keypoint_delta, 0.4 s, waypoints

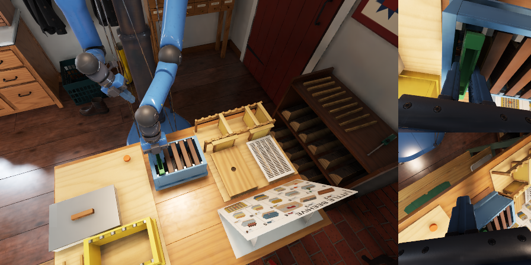R -276 676 621, 49 87 5, 86 -50 9, 0. L -140 766 371, 9 96 -27, 94 0 33, 19. Base. Camera 921, 3 83 55, 100 -4 0

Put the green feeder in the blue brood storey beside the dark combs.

R500500500496502500503498501 L499513502482500493518500505
